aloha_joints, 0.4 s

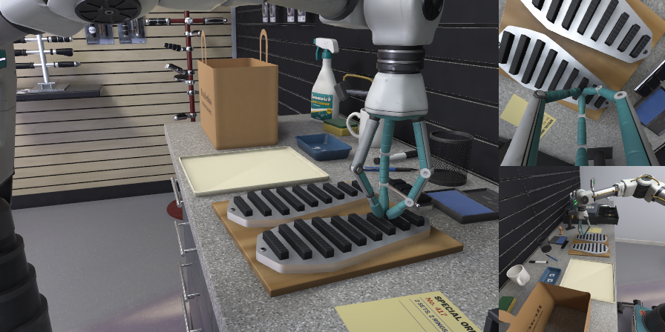R joints 118 35 -119 73 112 -82 20, 712 -300 54, 0 0 -100, 98 20 0, 6, tips 0 -9 199, 8 5 200, -8 5 200. Torso joints 288. Base. Camera 432 -833 323, 13 93 -33, 99 -14 -1
[2.068, 0.613, -2.070, 1.277, 1.960, -1.437, 0.351, 0.03, 0.000, -0.009, 0.199, 0.008, 0.005, 0.200, -0.008, 0.005, 0.200, 0.288, 0.000, 0.000, 0.000]

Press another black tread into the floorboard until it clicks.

[2.027, 0.618, -2.070, 1.285, 1.938, -1.404, 0.357, 0.03, 0.000, -0.009, 0.200, 0.008, 0.004, 0.200, -0.008, 0.005, 0.200, 0.288, 0.000, 0.000, 0.000]
